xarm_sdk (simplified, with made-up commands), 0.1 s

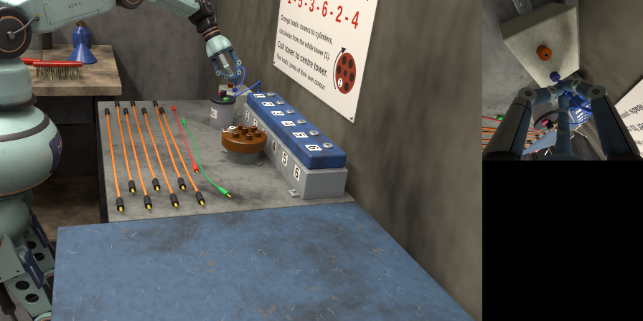R 665 307 118, 41 -44 -80, 52 -61 60, 4, tips 0 -7 144, 13 0 146, -9 7 146. Base. Camera 192 -1217 552, 30 86 -42, 95 -29 8
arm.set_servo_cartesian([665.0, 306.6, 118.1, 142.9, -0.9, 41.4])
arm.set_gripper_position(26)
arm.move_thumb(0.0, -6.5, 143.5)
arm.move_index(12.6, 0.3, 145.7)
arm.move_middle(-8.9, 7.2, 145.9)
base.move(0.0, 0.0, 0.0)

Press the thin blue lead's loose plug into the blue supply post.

arm.set_servo_cartesian([665.0, 306.6, 116.1, 142.9, -0.9, 41.4])
arm.set_gripper_position(0)
arm.move_thumb(0.0, -5.9, 143.7)
arm.move_index(1.9, 0.5, 141.7)
arm.move_middle(-0.4, 3.1, 141.1)
